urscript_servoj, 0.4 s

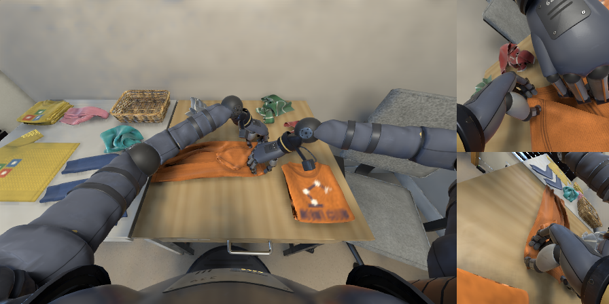R joints 85 52 -104 111 106 -44 -43, 434 -120 817, 0 0 -100, 0 100 0, 25, tips 15 27 124, 21 68 125, 4 67 125, -13 67 122, -28 69 110. L joints 63 5 -66 68 72 -65 -28, 560 -116 817, 1 0 -100, -17 99 0, 25, tips 15 -27 124, 21 -66 125, 4 -67 125, -13 -67 121, -28 -69 110. Torso joints 623. Base. Head 0 52. Camera 124 0 1327, 62 0 -79, 0 -100 0
servoj([1.4839, 0.9136, -1.8214, 1.9381, 1.8473, -0.7600, -0.7582]) # right
rq_move(189) # right
set_thumb([0.015, 0.027, 0.124]) # right
set_index([0.021, 0.068, 0.125]) # right
set_middle([0.004, 0.067, 0.125]) # right
set_ring([-0.013, 0.067, 0.122]) # right
set_little([-0.028, 0.069, 0.110]) # right
servoj([1.0945, 0.0814, -1.1468, 1.1941, 1.2640, -1.1273, -0.4826]) # left
rq_move(189) # left
set_thumb([0.015, -0.027, 0.124]) # left
set_index([0.021, -0.066, 0.125]) # left
set_middle([0.004, -0.067, 0.125]) # left
set_ring([-0.013, -0.067, 0.121]) # left
set_little([-0.028, -0.069, 0.110]) # left
set_torso([0.623])
set_base([0.000, 0.000, 0.0000])
set_head([0.0009, 0.9085])

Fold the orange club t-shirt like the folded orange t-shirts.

servoj([1.4813, 0.8926, -1.8248, 1.9314, 1.8340, -0.7564, -0.7370]) # right
rq_move(221) # right
set_thumb([0.015, 0.034, 0.124]) # right
set_index([0.021, 0.062, 0.125]) # right
set_middle([0.004, 0.060, 0.125]) # right
set_ring([-0.013, 0.059, 0.122]) # right
set_little([-0.028, 0.060, 0.110]) # right
servoj([1.0830, 0.1009, -1.1438, 1.2100, 1.2674, -1.1267, -0.4873]) # left
rq_move(221) # left
set_thumb([0.015, -0.032, 0.124]) # left
set_index([0.021, -0.059, 0.125]) # left
set_middle([0.004, -0.059, 0.125]) # left
set_ring([-0.013, -0.059, 0.121]) # left
set_little([-0.028, -0.060, 0.110]) # left
set_base([0.000, 0.000, 0.0001])
set_head([-0.0009, 0.9080])
